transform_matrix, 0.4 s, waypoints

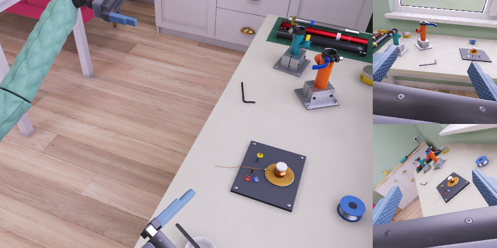R 655 -303 226, 87 50 -7, 43 -80 -42, 110. L 753 384 226, 75 -66 -7, -66 -73 -16, 110. Camera 512 -548 698, 27 67 -69, 93 -37 0
right matrix: 0.263 0.426 0.866 0.655 -0.333 -0.802 0.496 -0.303 0.906 -0.418 -0.070 0.226; gripper: 0.110
left matrix: -0.050 -0.665 0.745 0.753 -0.165 -0.730 -0.663 0.384 0.985 -0.156 -0.073 0.226; gripper: 0.110

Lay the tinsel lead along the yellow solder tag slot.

right matrix: 0.262 0.426 0.866 0.655 -0.332 -0.803 0.495 -0.303 0.906 -0.417 -0.069 0.227
left matrix: 0.012 -0.661 0.750 0.762 -0.190 -0.738 -0.647 0.339 0.982 -0.135 -0.134 0.223; gripper: 0.070
